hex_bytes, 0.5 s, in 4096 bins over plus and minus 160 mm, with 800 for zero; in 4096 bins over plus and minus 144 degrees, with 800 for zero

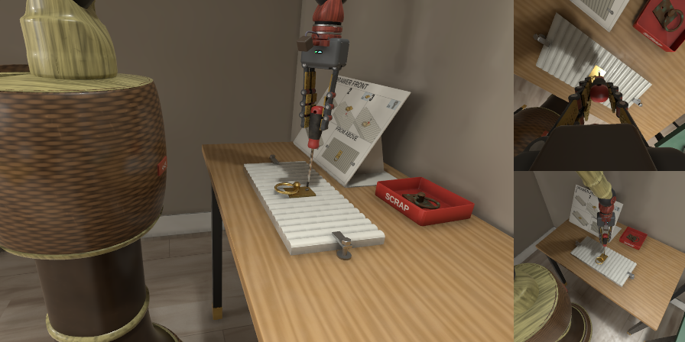R 147 169 764, -1 100 -1, 78 0 -63, 31. Base. Camera 358, 2 37 93, 100 -4 0

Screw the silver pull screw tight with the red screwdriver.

7E37BC80D8008004B0FFF800800800
